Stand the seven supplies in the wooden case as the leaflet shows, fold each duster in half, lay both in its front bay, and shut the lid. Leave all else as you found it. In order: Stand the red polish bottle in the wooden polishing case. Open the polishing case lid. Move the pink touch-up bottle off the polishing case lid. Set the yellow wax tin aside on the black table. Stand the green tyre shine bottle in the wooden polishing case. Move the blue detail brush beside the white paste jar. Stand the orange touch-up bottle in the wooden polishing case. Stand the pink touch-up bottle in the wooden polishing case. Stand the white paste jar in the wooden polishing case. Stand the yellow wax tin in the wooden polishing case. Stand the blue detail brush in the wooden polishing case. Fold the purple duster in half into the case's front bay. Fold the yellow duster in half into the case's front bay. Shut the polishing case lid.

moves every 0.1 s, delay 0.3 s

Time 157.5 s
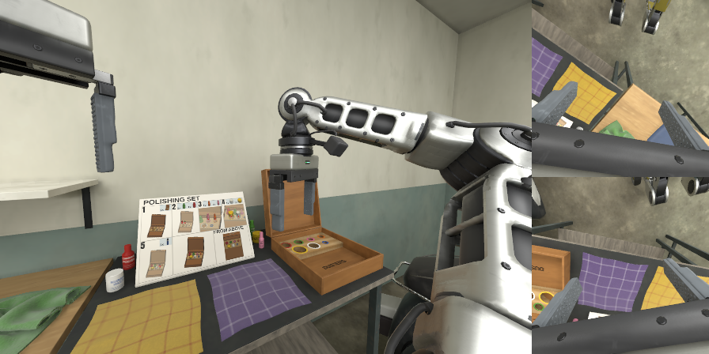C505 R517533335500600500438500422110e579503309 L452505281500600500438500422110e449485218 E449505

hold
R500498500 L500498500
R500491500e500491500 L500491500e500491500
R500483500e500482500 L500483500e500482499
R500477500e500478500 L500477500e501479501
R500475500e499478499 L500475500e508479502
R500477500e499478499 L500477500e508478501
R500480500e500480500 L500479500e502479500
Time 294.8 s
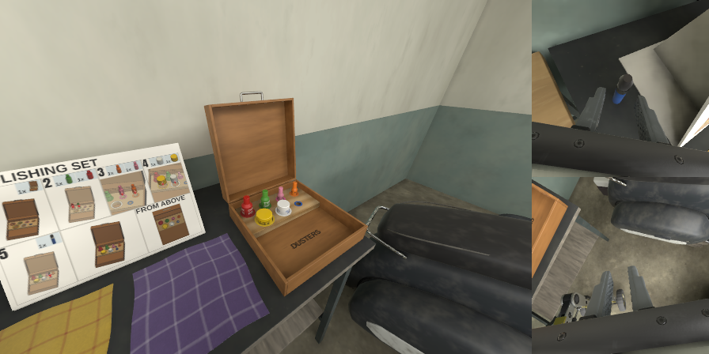C530 R604551276508594533597501475022e630533202 L339604313509571570599500487040e380555220 E515530

hold
hold
L500500500500500500460
hold
hold
hold
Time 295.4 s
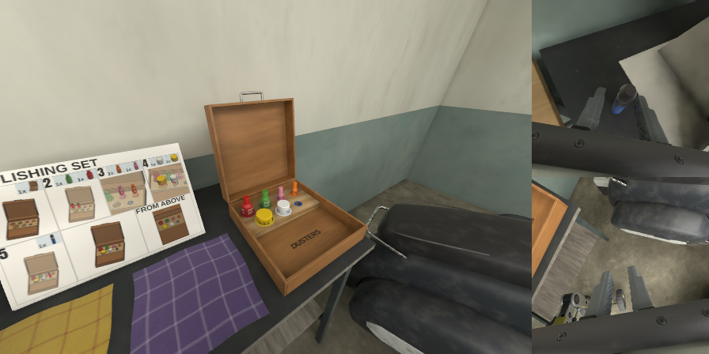C530 R604551276508594533597501475022e630533202 L339606316509571570599500487025e379556223 E515530

L500498499
L502487496500498500500e502497491
L505476490499495500500e503490482
L511470477499490499500e509484465
L516469467500486499500
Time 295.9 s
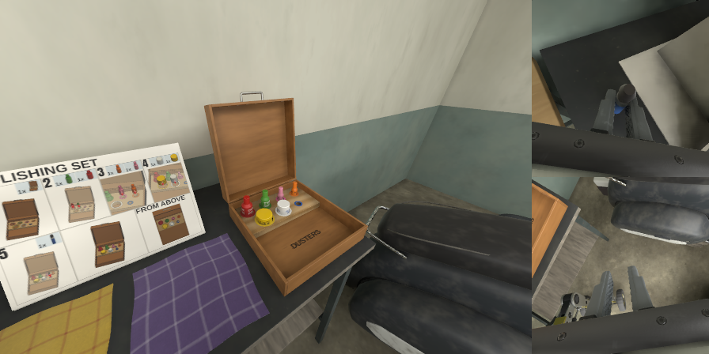C530 R604551276508594533597501475022e631533202 L339604315508571570599500488015e380555221 E515530

L521469466500485500500
L527472472498488500500
L538479489496498499500e512477479
L548486505495508499500e503486494
L551493515497509499500
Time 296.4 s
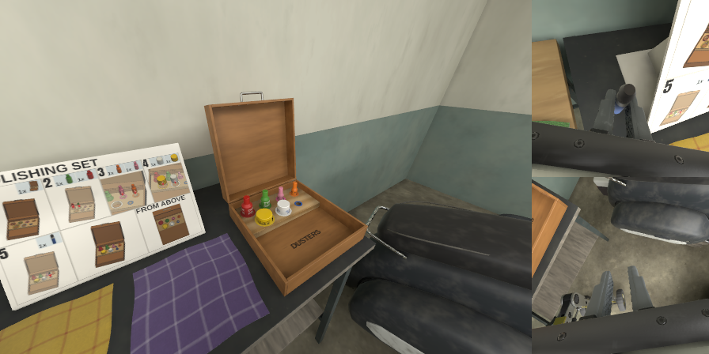C530 R604551276508594533597501475022e630533202 L349588300491572569599500512015e388542199 E515530

L551497520499505499500
L550499522
L550500522500502500500e491490514
L550501522e488496520
L549501522e486501526
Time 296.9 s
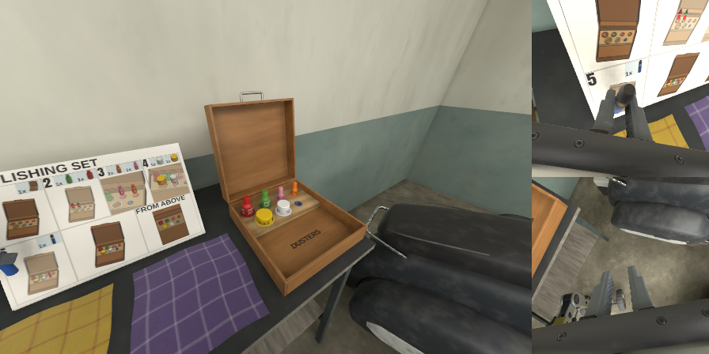C530 R604551276508594533597501475022e630533202 L376583307498576566600500503015e387533200 E515530

L549501522501501499500e485504529
L549500522e485508537
L549500522500501499500e484509544
L549500522500501500500
L549500522501501500500
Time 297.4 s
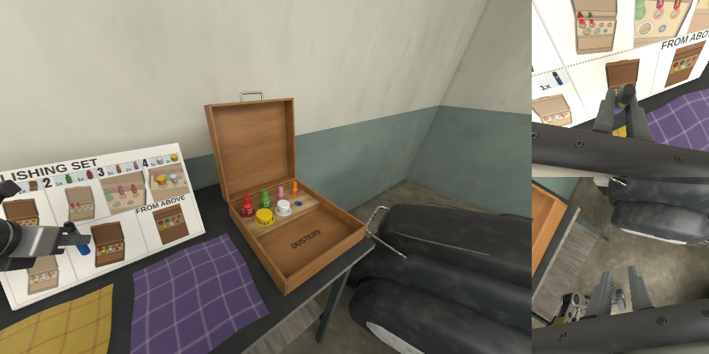C530 R604550276508594533597501475022e630533202 L406583321500575566600500500015e380533216 E515530

L549501521
L549500522500501499500
L549500522
L549500522500501500500
L550500521501502500500
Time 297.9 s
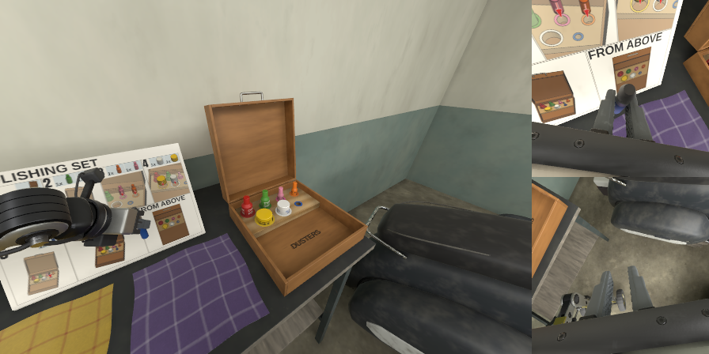C530 R604551276508594533597501475022e630533202 L431584331502575566600500498015e375537248 E515530

L550500522
L549501522500501500500
L549501521500501500500e538502553
L550500521e539498547
L550499521501502500500
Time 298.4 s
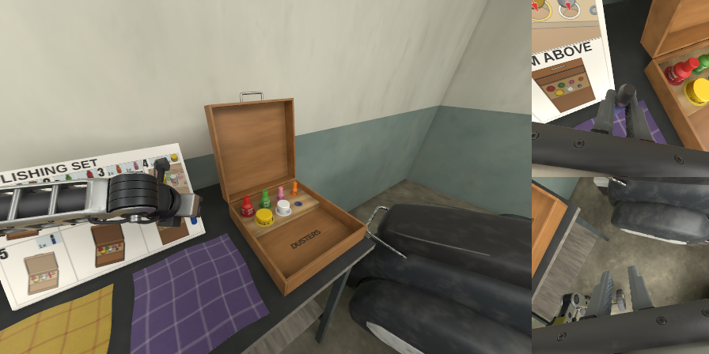C530 R604551276508594533597501475022e630533202 L458584344503575567600500496015e388540284 E515530

L549500521
L549500522
L549500522500501500500
L550500521500502500500
L550500521501502499500
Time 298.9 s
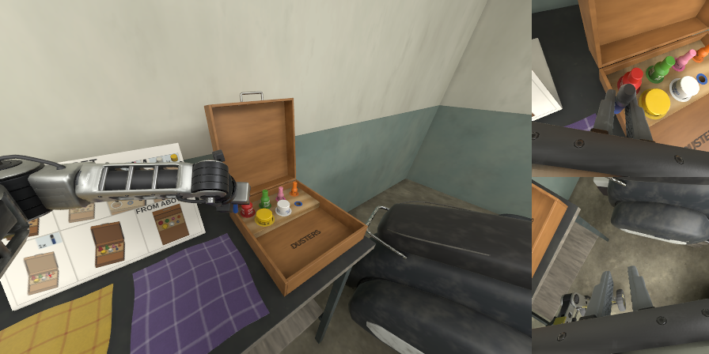C530 R604551276508594533597501475022e630533202 L485584356504574567600500494015e412541306 E515530

L549500522e549500514
L549501522501502500500e548499510
L549500522e549500506
L548502522e549500502
L542510525502501499500
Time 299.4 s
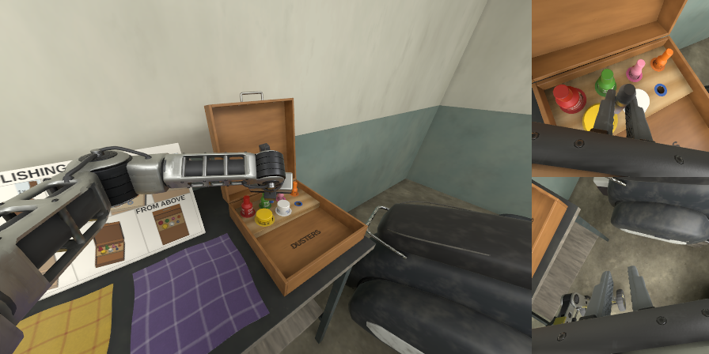C530 R604551276508594533597501475022e630533202 L513585368505574567600500492015e439541315 E515530

L533519527504500499500
L518525520
L507526510502500500500
L501517504
L500506501
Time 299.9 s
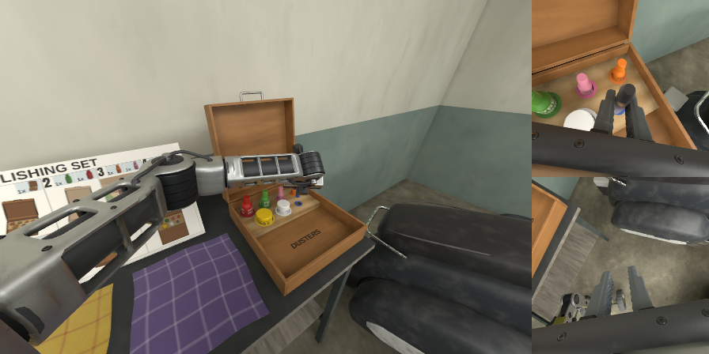C530 R604551276508594533597501475022e630533202 L533592380506572569600500492015e463545314 E515530

hold
hold
L499502500
L499504500
L499508500
L499511500
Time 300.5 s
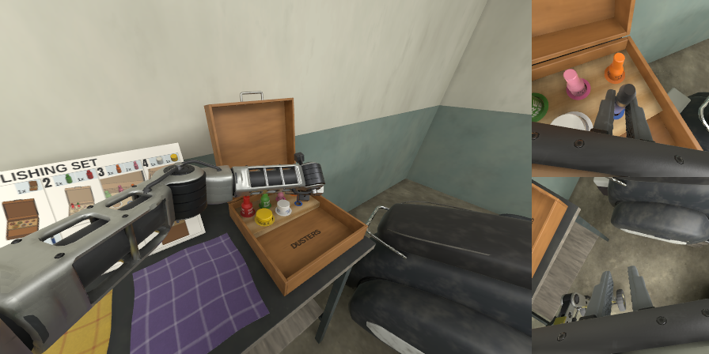C530 R604551276508594533597501475022e630533202 L533596381506571570600500492015e465548313 E515530

L500513500
L500514500
L500512500
L500508500
hold
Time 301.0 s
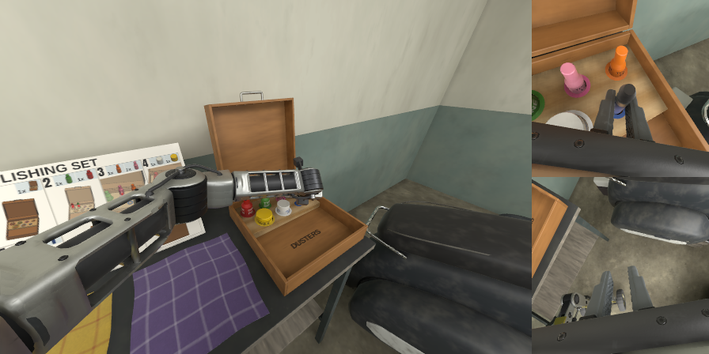C530 R604551276508594533597501475022e630533202 L533602381506571570600500492015e465551313 E515530

hold
hold
hold
L500501500500500500511
hold
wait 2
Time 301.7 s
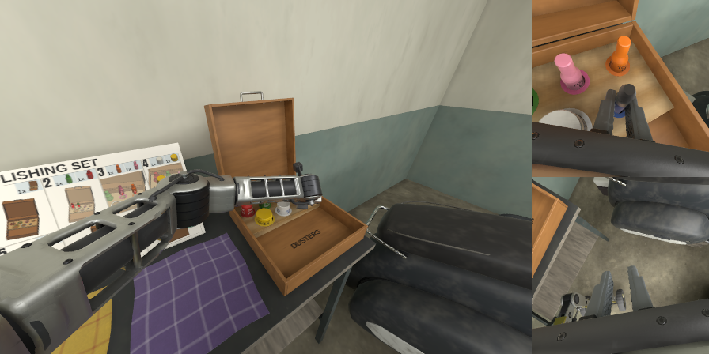C530 R604551276508594533597501475022e630533202 L533604381506571570600500492015e465552313 E515530

R496501502500497500500 L500494494
R490504506500492500500 L499485485
R484507510499487499500 L496476477
R479509512499483499500 L493472470500501500500
R477510514499482499500 L491475469498505501500
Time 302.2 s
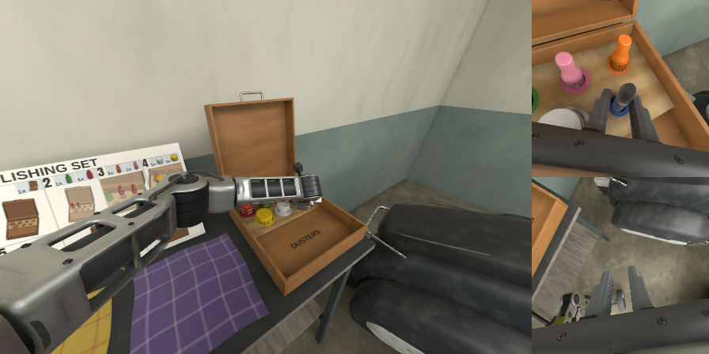C530 R603551277507594534598501478022e630532203 L533603379506571570600500492026e463550313 E515530

R477509514499482499500 L490483475496511504500
R477509514499481499500 L488490479496515505500
R477510514499481500500 L487493480496517505500
R477510513499481500500 L486494480495517505500
R478509513500481499500 L485494480495517505500
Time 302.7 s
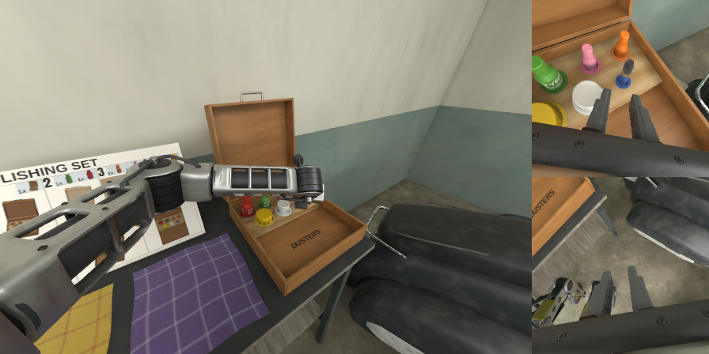C530 R590557285497595532599498515022e631529212 L528590363513574566597504477026e450544315 E515530

R478509513500482499500 L485495480495517505500
R477509513499482499500 L485495480495516505500e475490496
R477509513499481499500 L485494480495516505500e477488496
R477510513499481500500 L484495480495517505500
R478510513499482500500 L484495479496517505500
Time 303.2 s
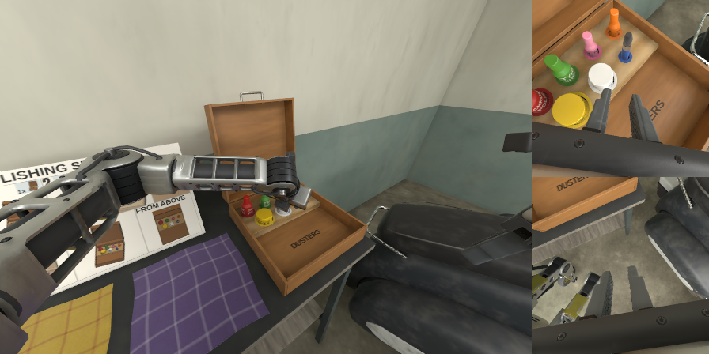C530 R577562292487595527587498549022e630527224 L520588352525581553584509447026e434540314 E515530

R478509513500482499500 L485494479496516505500
R478509512500482499500 L485495479495516505500
R478509513499481499500 L484495480495516505500
R478510513499481499500 L483494480495516505500
R478510513499482499500 L484494480495517505500
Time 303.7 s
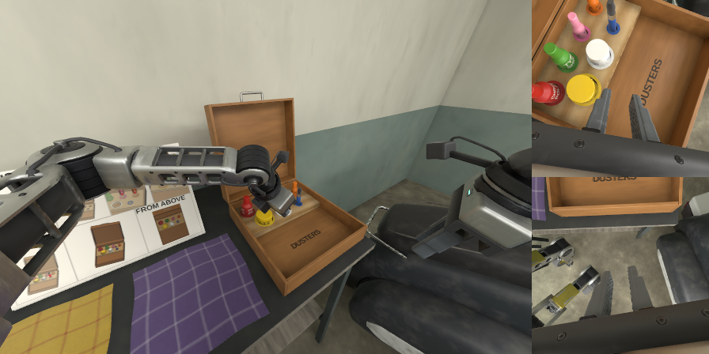C530 R565567299480596520565498576022e626527238 L511584340532587537562511422026e422536311 E515530

R478509512499482500500e486498525 L484494479496517505500
R478509512500482500500e486499523 L483494479496516505500
R478509513500481499500 L483494479495516505500
R479510513499481499500 L483494479495517506500
R480509512499483499500 L483495480496517506500
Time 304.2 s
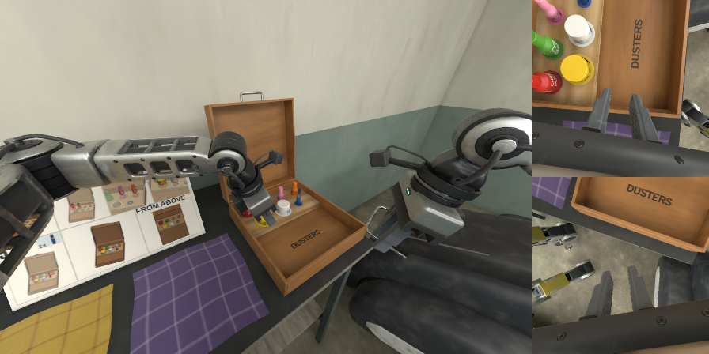C530 R552573306476597510534499594022e619527253 L502581329532593520534508406026e413534306 E515530

R483507509500486500500 L483494480496516505500
R489504506500491500500 L484494481495515504500
L487496484496512504500
L492498489498508503500e496494497
L496499495e498495498
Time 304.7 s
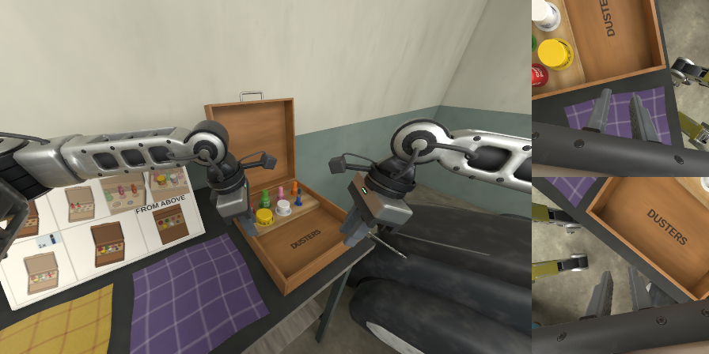C530 R543577312476597501506500600022e611529264 L493578318528596504506503400026e407532302 E515530

R500501500 L499499500499501500500
L500500501
hold
B500500503
B500500512
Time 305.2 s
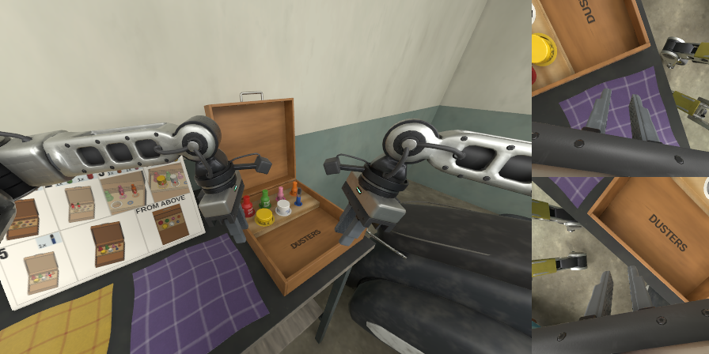C530 R542577312476597501505500600022e610529264 L490577315525597498495500400026e406531302 E515530

B500500526
L499500500 B500500539
R499500500500499500500 B500500551
L499500500 B500500560
R499500501 B500500567
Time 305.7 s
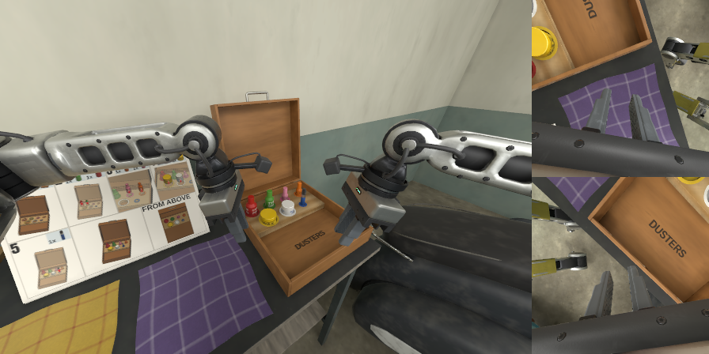C530 R542577312476597501505500600022e610529264 L490577315525597498495500400026e406531302 E515530

B500500571
B500500573
B500500572
B500500568
B500500561
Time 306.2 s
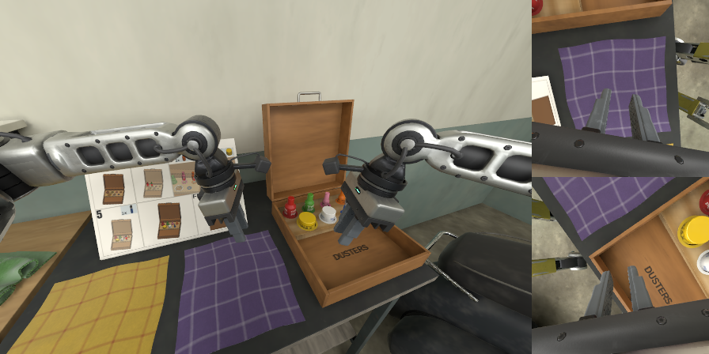C530 R542577312476597501504500600022e610529265 L490577315525597498495500400026e406531301 E515530

B500500553
B500500542
B500500530
R501500499 B500500517
R502500499 L501500500
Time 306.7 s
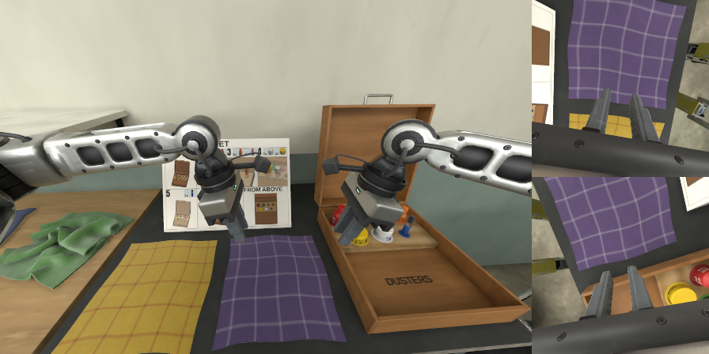C530 R542577312476597501504500600022e609529266 L490577315525597498495500400026e405531300 E515530

hold
hold
L500500500
hold
hold
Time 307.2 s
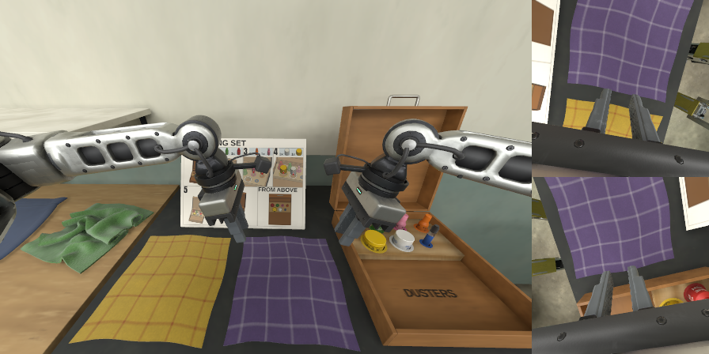C530 R543577312476597501504500600022e610529264 L490577315525597498495500400026e406531302 E515530

R500512499500500500523 L500512499500500500519
R500526499 L500526499
R500537499 L500538499
R501543498 L500544498
R501547498500501500500 L500546498
R500546498 L501545498501501500500
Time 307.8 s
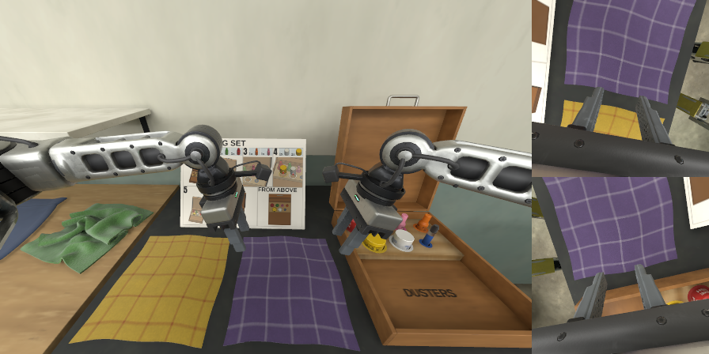C530 R543585312476597501504500600045e611534264 L490584315525597498495500400045e406535302 E515530

R500540499 L501540498e505513502
R500533500 L500533499
R500524500 L499524500
R500517499 L499517500
R500509500 L500509500
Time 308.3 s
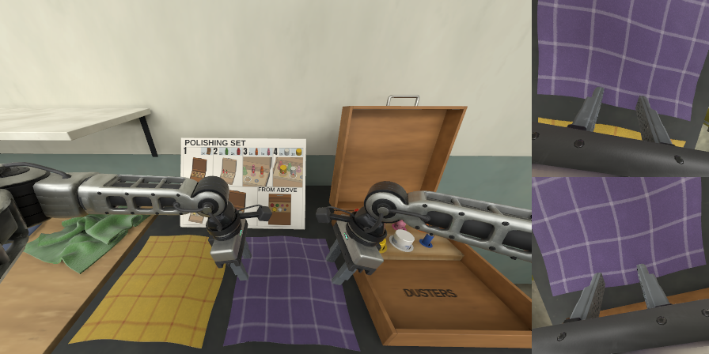C530 R543608311476597501505500600045e611545264 L491608313524597499494500400045e407544302 E515530

hold
hold
R501502500500500499492 L500502500499500501492
hold
R501502500500500500492 L500502500500500500492
